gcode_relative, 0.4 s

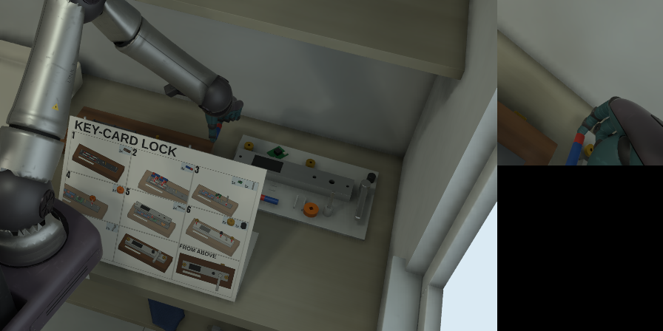R 604 -79 907, 0 -1 -100, 97 24 0, 30, tips 15 16 124, 15 76 125, 6 45 63, -10 42 56, -22 42 51. Base. Camera -358 -563 1938, 63 26 -73, 46 -88 9

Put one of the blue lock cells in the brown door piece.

G91 G1 X-10.2 Y53.1 Z7.1 A-0.2 B0.3 C27.3 S14.2
